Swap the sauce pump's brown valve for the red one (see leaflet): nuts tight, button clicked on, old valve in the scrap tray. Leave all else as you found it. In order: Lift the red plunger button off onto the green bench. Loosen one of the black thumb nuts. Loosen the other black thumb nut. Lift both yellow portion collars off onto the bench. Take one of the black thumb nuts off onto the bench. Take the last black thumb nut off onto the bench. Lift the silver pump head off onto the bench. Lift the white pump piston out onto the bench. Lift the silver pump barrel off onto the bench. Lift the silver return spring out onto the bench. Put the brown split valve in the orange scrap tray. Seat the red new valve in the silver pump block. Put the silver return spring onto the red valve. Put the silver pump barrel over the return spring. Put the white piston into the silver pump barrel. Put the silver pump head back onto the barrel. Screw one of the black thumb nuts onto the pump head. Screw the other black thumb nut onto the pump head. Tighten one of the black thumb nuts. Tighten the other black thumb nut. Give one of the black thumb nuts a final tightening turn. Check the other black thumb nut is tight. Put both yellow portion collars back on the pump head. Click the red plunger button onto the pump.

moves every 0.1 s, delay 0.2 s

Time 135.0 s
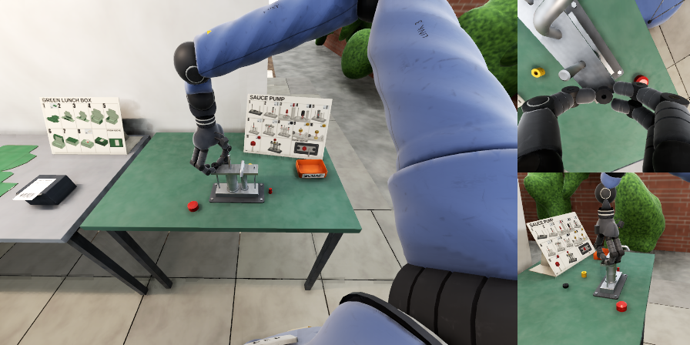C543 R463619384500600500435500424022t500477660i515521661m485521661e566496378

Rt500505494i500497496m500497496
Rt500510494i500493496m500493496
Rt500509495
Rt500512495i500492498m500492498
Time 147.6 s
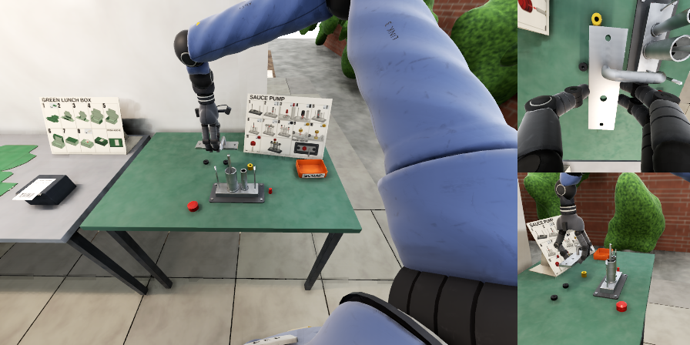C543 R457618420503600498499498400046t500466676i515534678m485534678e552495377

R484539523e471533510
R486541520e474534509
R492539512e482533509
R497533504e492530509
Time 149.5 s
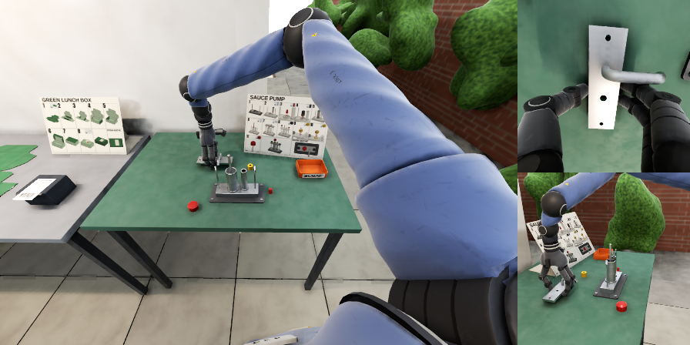C543 R448649434503600499500499400051t500463676i515536678m485536678e534520385

Ri500505500m500505500
hold
hold
hold
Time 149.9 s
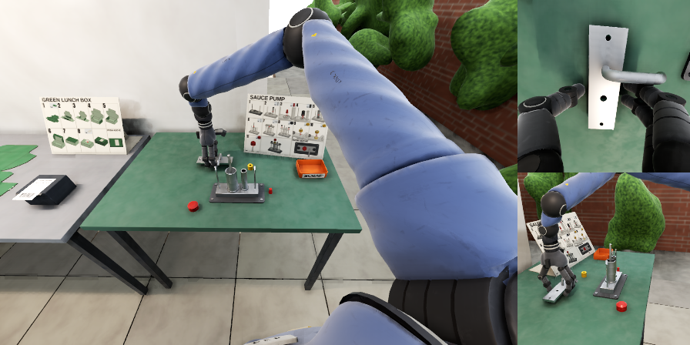C543 R448649434503600499500499400066t500455676i515543678m485543678e534520385

hold
R500490498t500508501i500491500m500492500
R500479498t500512501i500488500m500488500
R500465499t500512500i500488500m500488500
R500455498t500512500i500487500m500488500
R501450495t500505499i500496499m500497499
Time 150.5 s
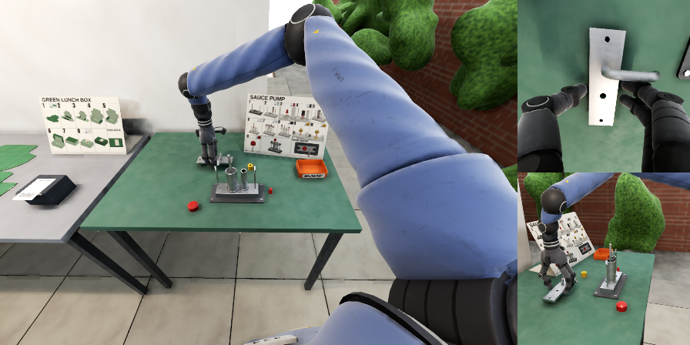C543 R448645434503600499500499400053t500462677i515537678m485537678e535517384

R503452490t500516496i500488497m500488497
R509457481499500500500t500502500i500498500m500498500e512474491
R515461472498500500500t500512496i500489497m500490498
R518465467497500500500t500497502i500501501m500500501
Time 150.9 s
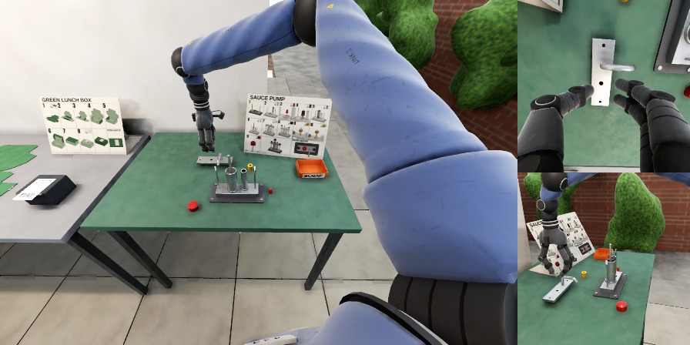C543 R449625432502600499500499400030t500474676i515526677m485527677e539506381

R519470464497500500500t500506499i500495499m500495499
R520473462497500500500t500494503i500504502m500503502
R521474460497500500500e530485493
R521478459497500500500e530487492
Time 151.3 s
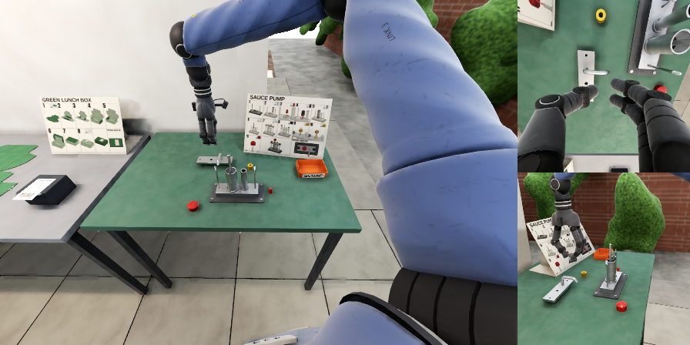C543 R456610419502600497500497400019t500480675i515521677m485521677e552495377

R521479458497500500500t500498500e529482488
R522484458496500500500e527479485
R522488458496500500500e528486489
R520499462497500500500e527500496
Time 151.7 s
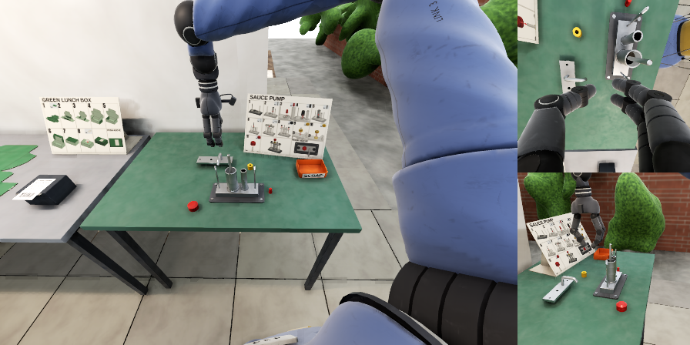C543 R466600401501600494500494400026t500475677i515523678m485523678e567486372

R515511470497500500500e520509502
R508523483e509515508
R502530494e501518512
R499532498e499525515
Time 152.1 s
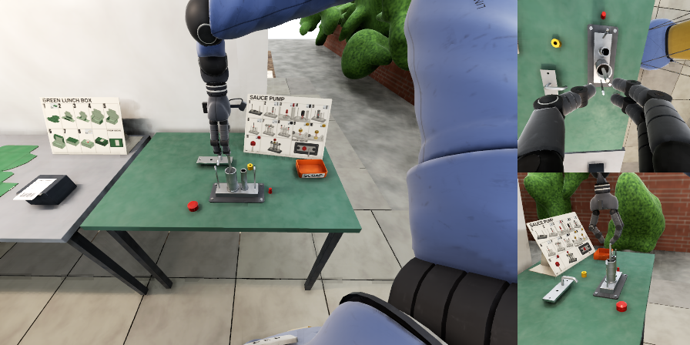C543 R474599386500600491500491400026t500475676i515523678m485523678e578484370

R499528499e501526514
R501519498
R500508498
R499502498
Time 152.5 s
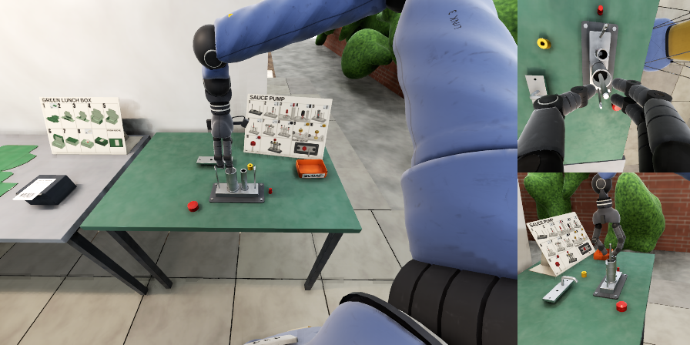C543 R475613384500599489500489401026t500475676i515523678m485523678e578493375

hold
hold
hold
hold
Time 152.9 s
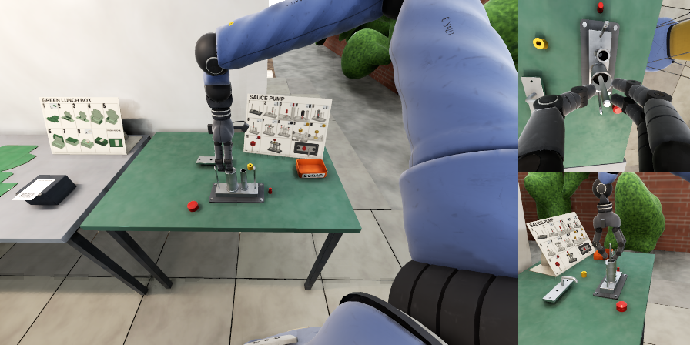C543 R475616384500599489500489401026t500475676i515523678m485523678e578494376

Rt500504500i500496500m500495500
Rt500505500i500495500m500494500
Ri500495500m500494500
Rt500505500i500495500m500494500
Rt500505500i500495500m500494500
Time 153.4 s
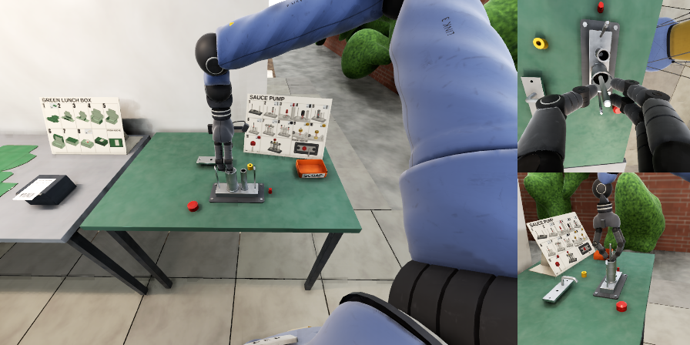C543 R475616384500599489500489401018t500479676i515520678m485519678e578495376

Rt500505500i500495500m500494500
Rt500505500i500495500m500494500
Rt500505500i500495500m500494500
Rt500505500i500495500
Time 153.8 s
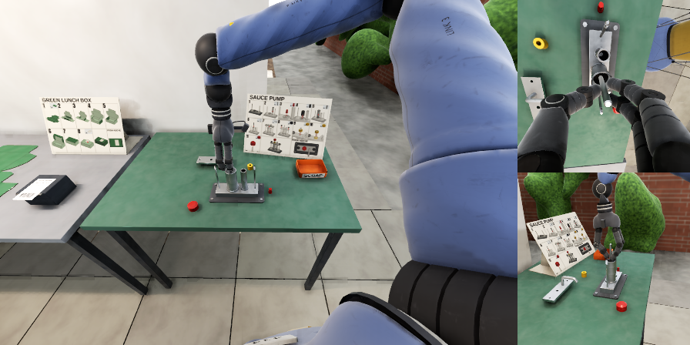C543 R475616384500599489500489401006t500485676i515514678m485512679e578494376

Rt500501499i500498499m500498499
Rt500503498i500496498m500498498
Rt500506497i500494497m500496498
Rt500507497m500496498
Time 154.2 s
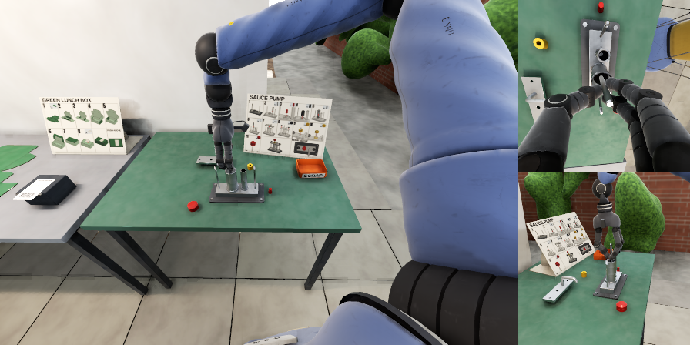C543 R475615384500599489500489401001t500487677i515512679m485507678e578494376

Rt500507497i500494497
Ri500493497m500498499
hold
hold
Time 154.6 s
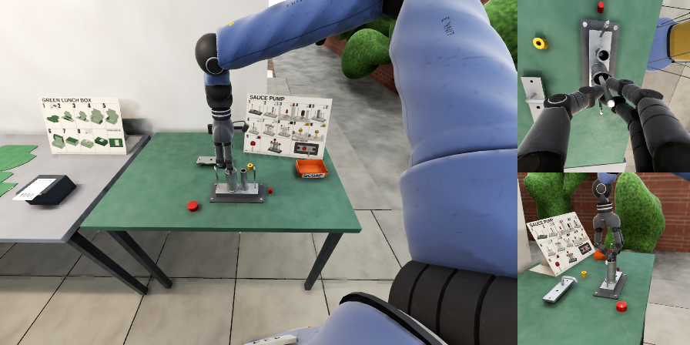C543 R475616384500599489500489401000t500488676i515512678m485504676e578495376

R500490499
R500480499
R499469498
R499462498
R502462501e505482489
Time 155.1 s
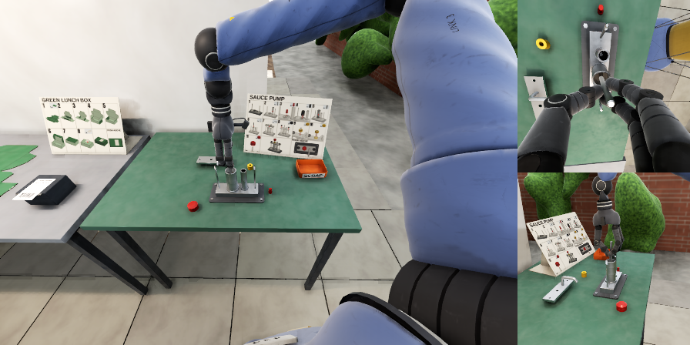C543 R475612384500599490500490401000t500488676i515512678m485504676e579493374

R506468505e507484489
R516484514e513495494
R526501523e519505499
R530515527e521512503
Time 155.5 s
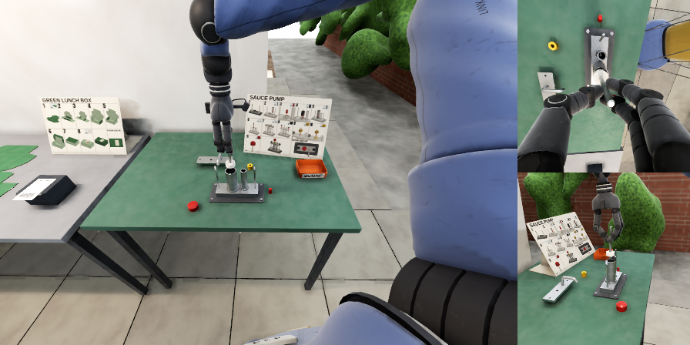C543 R477596385500599490500490401000t500488676i515512678m485504676e581485370

R531523528e520516505
R529526526e518518506
R528529524e516519506
R527532523e515520506
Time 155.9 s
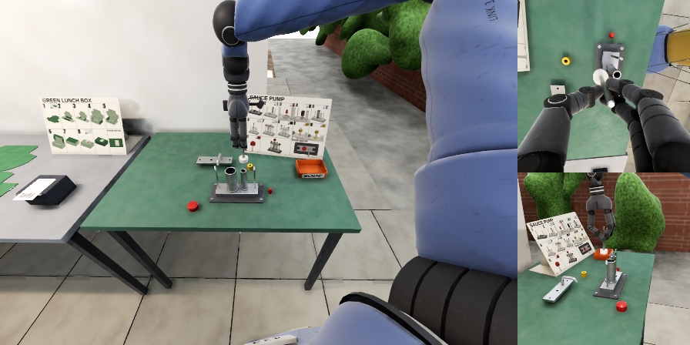C543 R489602397500599489500489401000t500489676i515512678m485504676e590489370

R524534521e513522507
R522537519e511523508
R519538516e508524509
R511536509e505522509
